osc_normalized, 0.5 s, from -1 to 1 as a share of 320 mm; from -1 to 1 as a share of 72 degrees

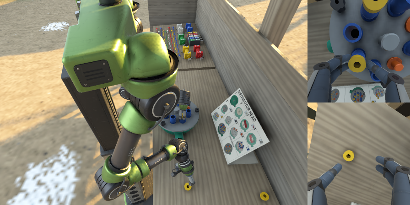R 209 -248 921, 1 1 -100, -28 96 1, 80, tips 0 -49 145, 12 48 146, -12 48 146. L 344 117 980, -2 -4 -100, 48 87 -4, 34, tips 0 24 144, 12 -27 146, -12 -27 147. Base. Camera 16 -561 1888, 13 68 -72, 96 -26 -7

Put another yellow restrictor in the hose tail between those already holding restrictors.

[0.031, -0.044, -0.093, 0.000, 0.001, -0.004, -0.27, 0.000, 0.000, 0.000, 0.000, 0.000, 0.000, 0.000, 0.000, 0.000, -0.001, 0.111, 0.094, 0.003, 0.000, 0.003, 0.20, 0.000, 0.029, 0.003, 0.000, -0.018, 0.000, 0.000, -0.015, 0.000, 0.000, 0.000, 0.000]
